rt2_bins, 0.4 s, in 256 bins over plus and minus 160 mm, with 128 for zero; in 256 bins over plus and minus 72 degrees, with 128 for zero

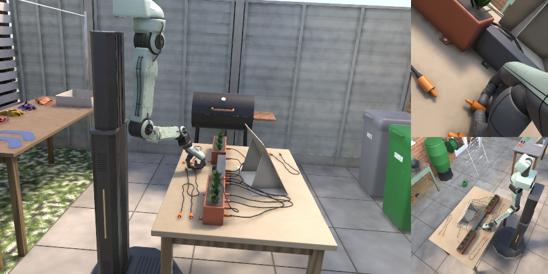R 303 271 4, -9 0 -100, 99 15 -9, 0, tips 22 41 128, 25 69 130, 8 52 83, -13 49 74. Base. Camera 420 -1628 803, -3 95 -30, 100 5 5

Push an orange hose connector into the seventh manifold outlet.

0 128 128 148 128 128 128 255 128 129 128 128 127 128 128 129 125 128 129 125 128 128 128
